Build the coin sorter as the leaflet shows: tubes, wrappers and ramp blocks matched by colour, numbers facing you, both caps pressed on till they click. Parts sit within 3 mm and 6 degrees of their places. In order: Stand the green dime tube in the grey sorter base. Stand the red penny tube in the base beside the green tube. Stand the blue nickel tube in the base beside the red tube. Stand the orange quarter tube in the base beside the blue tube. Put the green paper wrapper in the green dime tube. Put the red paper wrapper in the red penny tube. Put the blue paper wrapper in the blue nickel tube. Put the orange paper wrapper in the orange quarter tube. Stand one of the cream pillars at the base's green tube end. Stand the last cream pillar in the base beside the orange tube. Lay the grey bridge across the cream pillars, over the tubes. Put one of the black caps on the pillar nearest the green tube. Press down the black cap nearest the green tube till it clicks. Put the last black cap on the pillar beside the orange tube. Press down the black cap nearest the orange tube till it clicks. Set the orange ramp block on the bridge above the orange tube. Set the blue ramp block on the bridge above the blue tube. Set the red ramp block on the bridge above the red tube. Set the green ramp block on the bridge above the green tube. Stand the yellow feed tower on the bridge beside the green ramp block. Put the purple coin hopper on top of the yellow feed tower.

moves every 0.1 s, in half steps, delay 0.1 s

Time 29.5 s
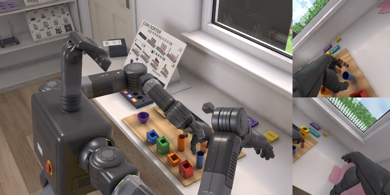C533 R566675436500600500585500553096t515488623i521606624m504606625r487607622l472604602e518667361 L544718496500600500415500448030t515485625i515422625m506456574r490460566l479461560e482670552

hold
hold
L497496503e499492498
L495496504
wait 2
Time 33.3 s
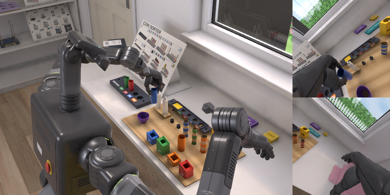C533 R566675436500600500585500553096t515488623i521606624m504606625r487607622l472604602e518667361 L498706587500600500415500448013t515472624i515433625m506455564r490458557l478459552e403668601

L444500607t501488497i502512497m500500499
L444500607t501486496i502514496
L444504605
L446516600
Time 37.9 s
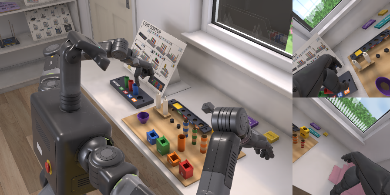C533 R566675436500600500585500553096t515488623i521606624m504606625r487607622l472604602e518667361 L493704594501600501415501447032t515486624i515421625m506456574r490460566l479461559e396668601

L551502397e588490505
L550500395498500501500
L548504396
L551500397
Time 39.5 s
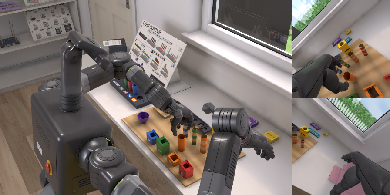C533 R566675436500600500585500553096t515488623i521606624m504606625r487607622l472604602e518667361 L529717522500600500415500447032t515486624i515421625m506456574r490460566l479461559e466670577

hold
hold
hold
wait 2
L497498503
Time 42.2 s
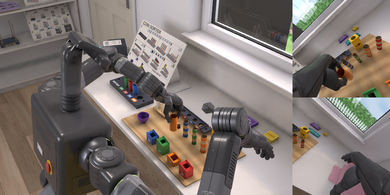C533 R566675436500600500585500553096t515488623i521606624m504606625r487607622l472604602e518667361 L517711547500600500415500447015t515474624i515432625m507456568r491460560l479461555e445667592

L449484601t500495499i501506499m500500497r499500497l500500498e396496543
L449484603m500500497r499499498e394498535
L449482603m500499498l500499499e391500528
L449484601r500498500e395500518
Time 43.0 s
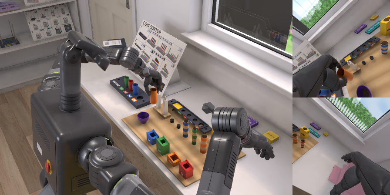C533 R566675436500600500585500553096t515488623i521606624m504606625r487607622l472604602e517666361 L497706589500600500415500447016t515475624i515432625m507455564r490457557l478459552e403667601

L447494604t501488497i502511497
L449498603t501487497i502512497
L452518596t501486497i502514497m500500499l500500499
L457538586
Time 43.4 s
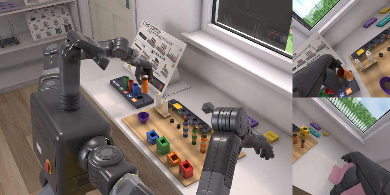C533 R566675436500600500585500553096t515488623i521606624m504606625r487607622l472604602e517666361 L488707608500600500415500447015t515474624i515433625m507455563r490457556l478459551e389668599

L471554560
L484558533i502514496
L493548512
L497530503t501491498i501509497
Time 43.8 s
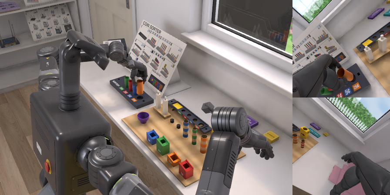C533 R566675436500600500585500553096t515488623i521606624m504606625r487607622l472604602e517666361 L484718617500600500415500447015t515474624i515433625m507455563r490457556l478459551e384671598

L498514499t501494499i501505499
Lm500500501r500500501l501500501
Li501506499m500500502r500501501
hold
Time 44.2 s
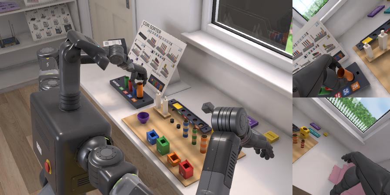C533 R566675436500600500585500553096t515488623i521606624m504606625r487607622l472604602e517666361 L484720617500600500415500447016t515475624i515432626m507455564r490457557l479459552e384671598

L500498500
L498502501502500499500
L496508499503500497500
L495512497
L498512499
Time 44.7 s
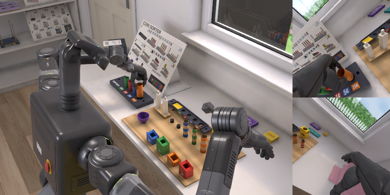C533 R566675436500600500585500553096t515488623i521606624m504606625r487607622l472604602e517666361 L484721617501600501415502447016t515475624i515432626m507455565r490458557l479459552e383671598

L498510501
L500510500
L500508500
hold
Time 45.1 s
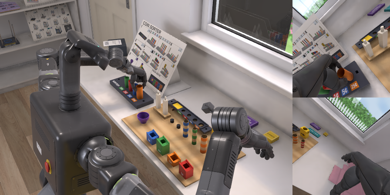C533 R566675436500600500585500553096t515488623i521606624m504606625r487607622l472604602e517666361 L484724617501600501415502447016t515475624i515432626m507455565r490458557l479459552e383672598

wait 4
L499498498
hold
L499498498
hold
hold
L499508498t500497499i500503499
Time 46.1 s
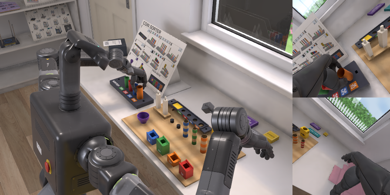C533 R566675436500600500585500553096t515488623i521606624m504606625r487607622l472604602e517666361 L484724617501600501415502447016t515475624i515432626m507455565r490458557l479459552e383672598

L499516498t500499500i500501500
L498514501t500501500i500499500
Lt500502500i500498500
L500498500t500502500i500498500
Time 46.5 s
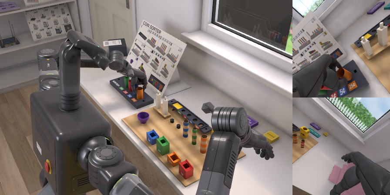C533 R566675436500600500585500553096t515488623i521606624m504606625r487607622l472604602e517666361 L484727617501600501415502447019t515477624i515430626m507455565r490458557l479459552e383672598

L499494498t500503500i500497500
L499476498t500505500i500495500m500501504r500501502l500501502
L499456498t500504500i500496500m500501506r500501504l501503503
L508428490m499501507l500502505
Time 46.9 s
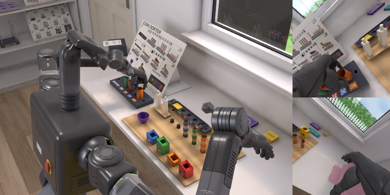C533 R566675436500600500585500553096t515488623i521606624m504606625r487607622l472604602e517666361 L484722616501600502415502447024t515481624i515426626m507456568r490459559l479460553e383672598

L517414472m499500505e521480507
L536418449m500500503r500500502
L551436428m500500502l501500502
L559460413r500500502
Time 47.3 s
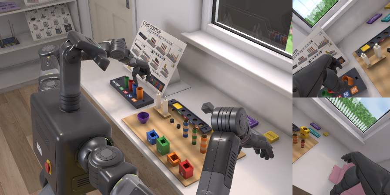C533 R566675436500600500585500552096t515488623i521606624m504606625r487607622l472604602e518667361 L490707607502600502415502447025t515481624i515425626m506457573r490459562l479461557e390668600

L564478408r500500502l500500502
L565492405e591492508
L565498405498500501500r500500502e594488503
L563500406e597492498
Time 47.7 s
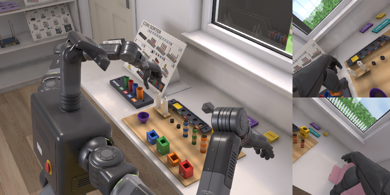C533 R566675436500600500585500553096t515488623i521606624m504606625r487607622l472604602e518667361 L504704587501600501415501447025t515481624i515425626m506457574r490459564l478461559e408666601

L563500406r500501501e601492491
L565500403r500501501e605492484
L565498405500500500500e607492475
L563500406e606496469
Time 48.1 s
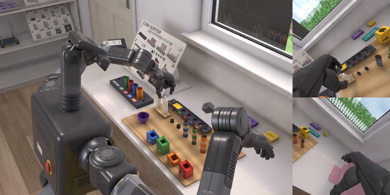C533 R566675436500600500585500553096t515488623i521606624m504606625r487607622l472604602e518667361 L518705567501600501415501447025t515482624i515425626m506457574r490460566l478461559e430665598

L563500406e603494461
L563502406498500501500e601494454
L563504406e597496446
L562510408e591500440
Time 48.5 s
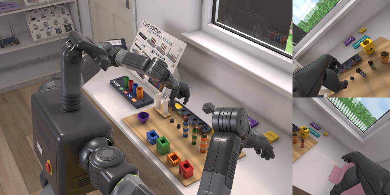C533 R566675436500600500585500553096t515488623i521606624m504606625r487607622l472604602e518667361 L531706548500600500415500447026t515482624i515425626m506457574r490460566l478461559e452664588

L557518414e583506438
L547528429
L531538448
L517532472
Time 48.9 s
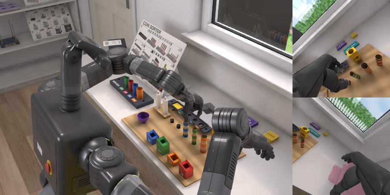C533 R566676435500600500585500553096t515488623i521606624m504606625r487607622l472604602e518667361 L542711532500600500415500447026t515482624i515425626m506457574r490460566l478461559e465666577

L505526488
L500512500
hold
hold
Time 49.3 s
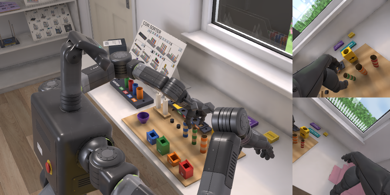C533 R566675436500600500585500553096t515488623i521606624m504606625r487607622l472604602e518667361 L543715531500600500415500447026t515482624i515425626m506457574r490460566l478461559e467668576

hold
hold
L496498501
hold
L497498503
L497498503
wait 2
L498504501t500497500i500503500
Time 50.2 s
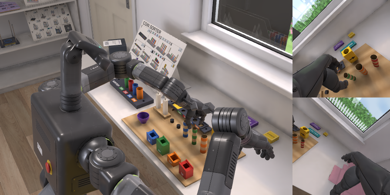C533 R566675436500600500585500553096t515488623i521606624m504606625r487607622l472604602e518667361 L543715531500600500415500447026t515482624i515425626m506457574r490460566l478461559e466669576

L498512501500502500500t500495500i500506500
L498522501t500495500
L496524501t500496500i500506500
L496522501t500496500i500506500
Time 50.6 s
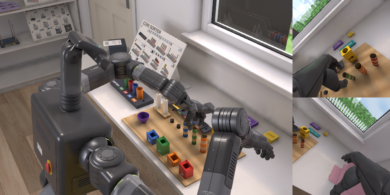C533 R566675436500600500585500553096t515488623i521606624m504606625r487607622l472604602e518667361 L543719531500600500415500448018t515477624i515430626m506457574r490460566l478461559e466671576

L498516501t500496500i500506500
L498508501t500496500i500506500
Lt499495500i500506500
Lt500495500i501506500
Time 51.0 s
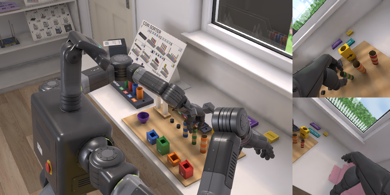C533 R566675436500600500585500553096t515488623i521606624m504606625r487607622l472604602e518667361 L543722531500600500415500448010t515472624i515437626m506457574r490460566l478461559e466672576

L498494501t500498500
L498476501t501496499i501506498e502482499
L498454501t501491497i501510496m500500497r500500497l501499498e502470499
L495422504t502486496i502513495e500456500
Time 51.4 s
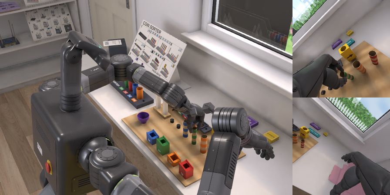C533 R566675436500600500585500553096t515488623i521606624m504606625r487607622l472604602e518667361 L543719531500600500415500448008t515472625i516440626m506457574r490460566l478461559e466669576

L491400511t501486496m500500497r500500497l501499497e493448504
L475396532t501488497i501510497m500500497r500500497
L461412554t501492498i501507498m500500497l500500498
L447434579t501494499i500505499m500500497r500500497l500500498
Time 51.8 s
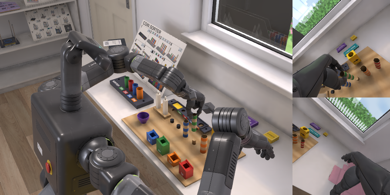C533 R566675436500600500585500553096t515488623i521606624m504606625r487607622l472604602e518667361 L538698537500600500415500448007t515471624i516440625m506456569r491460561l479460556e461660581

L437456590t501492498i501507498m500500497l500500498
L433474595t501493498m500500497r499499498l500499498e410494558
L431484598t501494498i501506498e405500553
L432490599e404506545
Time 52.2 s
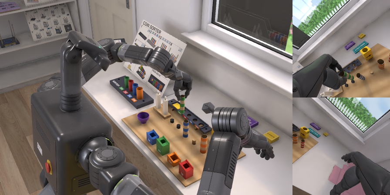C533 R566675436500600500585500553096t515488623i521606624m504606625r487607622l472604602e518667361 L526692557500600500415500448007t515471624i516440626m506456566r490459559l479459553e443659593

L431494598r500499499e404510537
L431494598e401512531
L431494598r500499500e401514525
L432494599e403510516
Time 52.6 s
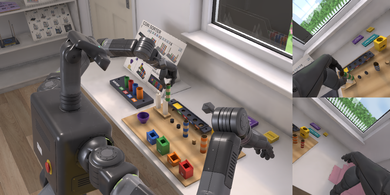C533 R566675436500600500585500553096t515488623i521606624m504606625r487607622l472604602e518667361 L514691574500600500415500448008t515471624i516440626m506456566r490459558l478459553e422661600

L431492598
L431492598t501493499i501507498
L431494598i501506498
L432494599i501507498
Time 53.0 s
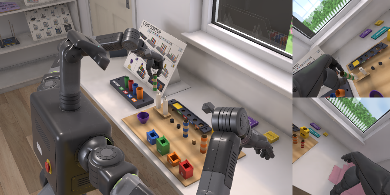C533 R566675436500600500585500553096t515488623i521606624m504606625r487607622l472604602e517666361 L498690598500600500415500448007t516471624i516440625m506456566r490458559l478459553e403664601

L433492597t500491498i501508498m500499499r500499499
L431492598500498500500t501493498i501507498l500500499
L431494598t500492498i501508498
L431496598t501490498i501510497m500500499r500500499
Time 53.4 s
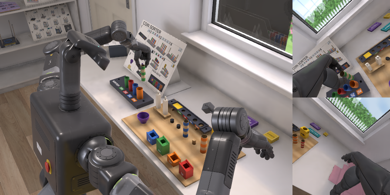C533 R566675436500600500585500553096t515488623i521606624m504606625r487607622l472604602e517666361 L486689616500600500415500447008t515471624i516440626m506455565r490457558l478459553e389666599

L431498598t501489497i502511496r500500498l500499499
L435510595t501488497i502512496m500500498
L439524589t501487496i502513495
L451540571i502513496r500499499
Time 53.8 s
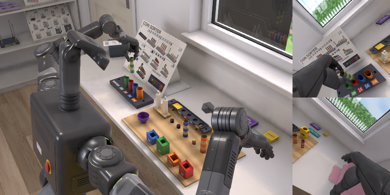C533 R566675436500600500585500553096t515488623i521606624m504606625r487607622l472604602e517666361 L473690636500600499415500448007t515470624i516441625m506455563r490457556l478458551e382667597

L467550546
L484544523
L493530506502500499500t501489497i502511496
L499514498t501493499i501507498
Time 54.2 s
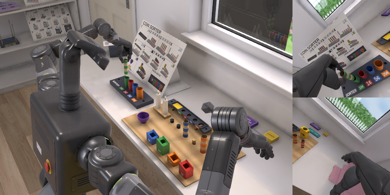C533 R566675436500600500585500553096t515488623i521606624m504606625r487607622l472604602e517666361 L467699645500600499415500448007t515470624i516440626m506455563r490457556l478458551e379668596

L499504498t501495499i501506498m500500501r500501501
Lm500500502r500501502l501501501
hold
Lm500500502l501501501
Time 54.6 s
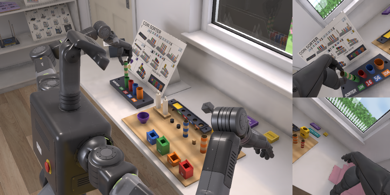C533 R566675436500600500585500553096t515488623i521606624m504606625r487607622l472604602e517666361 L467701645500600500415500448008t516471625i516440626m506455564r490458557l478459552e379669596

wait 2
L501498498
hold
L501498498
hold
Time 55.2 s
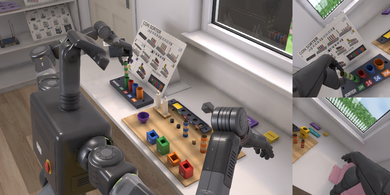C533 R566675436500600500585500553096t515488623i521606624m504606625r487607622l472604602e517666361 L467701645500600500415500447008t516471624i516440626m506455565r490458558l479459552e379669596

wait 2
L500504500502500499500
L500510500
L498512501502500501500
L498510501
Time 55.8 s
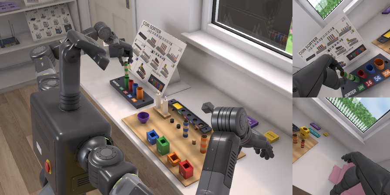C533 R566675436500600500585500553096t515488623i521606624m504606625r487607622l472604602e517666361 L467703645500600501415501447008t516471624i516440626m506455565r490458558l479459552e378669596

L498510499
L499514498
L499526498
L500542500
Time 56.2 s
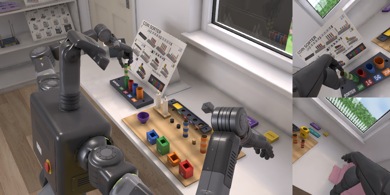C533 R566675436500600500585500553096t515488623i521606624m504606625r487607622l472604602e517666361 L467707645500600502415500448008t516471624i516440626m506455565r490458558l479459552e378669596

L498554501
L499560498
L499550498
L499534498
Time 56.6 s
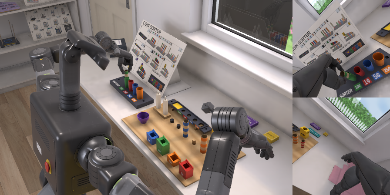C533 R566675436500600500585500553096t515488623i521606624m504606625r487607622l472604602e517666361 L467718645499600501415500448008t516471624i516440626m506455565r490458558l479459552e377671596

L500516500
L499506498
hold
hold
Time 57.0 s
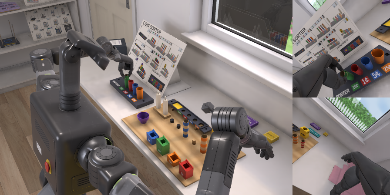C533 R566675436500600500585500553096t515488623i521606624m504606625r487607622l472604602e517666361 L467721645500600502415500447008t516471624i516440626m506455565r490458558l479459552e377671596

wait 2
Lt500497499i500503499
L500500500t500499500i500501500
Lt500501500i500499500
Lt500502500i500498500
L499498498t500502500i500498500
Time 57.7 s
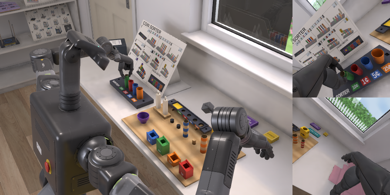C533 R566675436500600500585500553096t515488623i521606624m504606625r487607622l472604602e517666361 L467721645500600502415501447010t516473625i516439626m506455565r490458558l479459552e377671596

L499494498t500503500i499497500
L499478498t500507500i499489500m500501503r500501502l500501502
L503458495t500508500i500487500m500501505r500502504
L515440477t500505500i500491500m500499504r500503504l500501505
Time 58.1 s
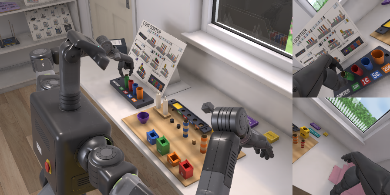C533 R566675436500600500585500553096t515488623i521606624m504606625r487607622l472604602e517666361 L467717645500600502415501447021t515479625i515429626m507456568r490459560l478460554e377671596

L528434457m500500505r500502503
L544446434r500500502l500500504
L556462416m500501503r500500502
L562480406r500500502
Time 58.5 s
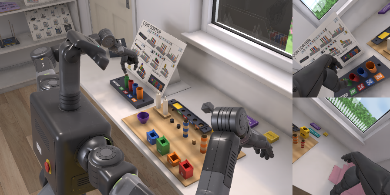C533 R566675436500600500585500553096t515488623i521606624m504606625r487607622l472604602e517666361 L475706632500600502415501447025t515481625i515426626m507456573r490460563l478461559e380670597

L563490404r500500502
L563496404m500500501
L562500406r500499501e551500513
L562500406e559498513
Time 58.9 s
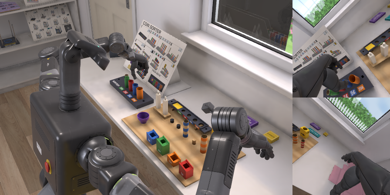C533 R566675436500600500585500553096t515488623i521606624m504606625r487607622l472604602e517666361 L488705612500600502415501447025t515481625i515426626m507457574r490460565l478460559e390671600

L563500404
L563502404498500501500
L562500406
L561500405
